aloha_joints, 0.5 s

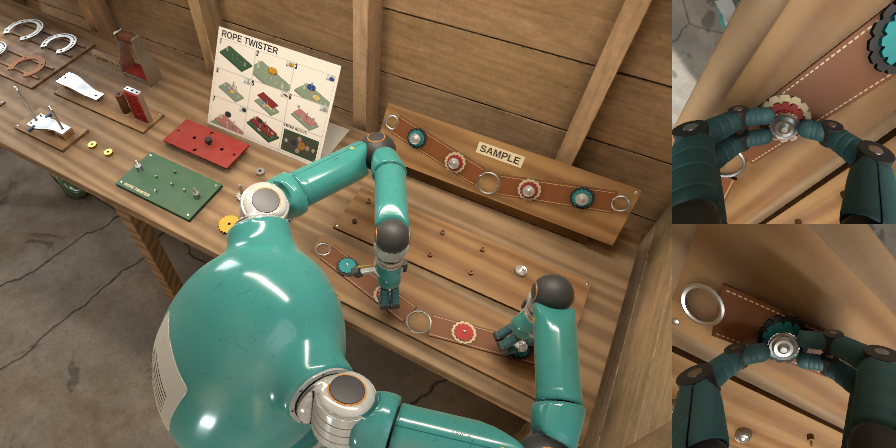R joints 102 67 -61 102 -87 96 71, 522 -198 879, 0 1 -100, -98 21 0, 24, tips 0 -22 130, 12 20 131, -12 19 131. L joints 108 43 -61 134 -84 99 -170, 303 36 878, -2 1 -100, 27 96 0, 21, tips 0 21 130, 12 -17 130, -12 -18 131. Torso joints 373. Base. Camera 1 -492 1949, 20 57 -80, 93 -37 -3
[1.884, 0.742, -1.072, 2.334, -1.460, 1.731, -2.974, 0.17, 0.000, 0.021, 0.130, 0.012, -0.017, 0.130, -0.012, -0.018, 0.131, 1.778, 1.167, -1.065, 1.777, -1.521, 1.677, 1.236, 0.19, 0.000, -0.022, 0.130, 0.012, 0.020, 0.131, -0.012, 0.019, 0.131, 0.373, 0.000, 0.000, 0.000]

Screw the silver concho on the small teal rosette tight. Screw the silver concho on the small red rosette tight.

[1.882, 0.743, -1.071, 2.331, -1.462, 1.730, -2.986, 0.05, 0.000, 0.007, 0.124, 0.012, -0.004, 0.122, -0.012, -0.005, 0.124, 1.777, 1.167, -1.066, 1.777, -1.520, 1.677, 1.235, 0.05, 0.000, -0.011, 0.124, 0.012, 0.005, 0.125, -0.012, 0.004, 0.125, 0.373, 0.000, 0.000, 0.000]
